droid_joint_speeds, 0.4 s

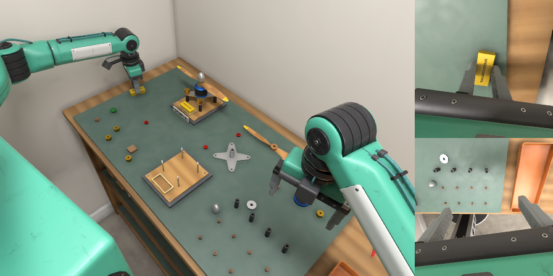R joints 71 59 -50 126 96 -115 65, 445 -288 268, 0 0 -100, 1 -100 0, 110. L joints 73 53 -82 68 82 -81 -11, 678 481 37, -1 0 -100, 44 90 0, 25. Torso joints 679. Base. Camera 109 -305 769, 54 40 -74, 61 -79 1

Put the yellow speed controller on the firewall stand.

[0.00, 0.00, 0.00, 0.00, 0.00, 0.00, 0.00, 0.00, 0.04, 0.05, 0.01, 0.16, 0.00, -0.07, -0.05, 1.00, 0.000, 0.000, 0.000, 0.000]
